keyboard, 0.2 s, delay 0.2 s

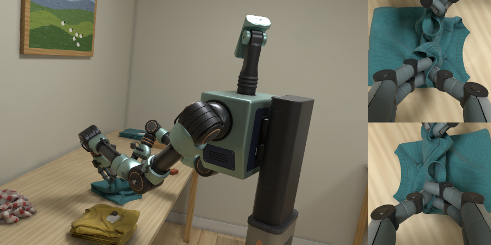R -171 559 1470, -31 86 -41, -78 1 63, 0, tips 0 -4 143, 12 1 143, -12 8 145. L -244 557 1397, 34 85 40, 78 -1 -63, 0, tips 0 4 143, 12 -5 145, -12 -9 145. Base. Camera 646, 2 19 98, 99 -12 0

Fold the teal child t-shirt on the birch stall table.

R> d4 f10 s3 L> d1 f10 s2
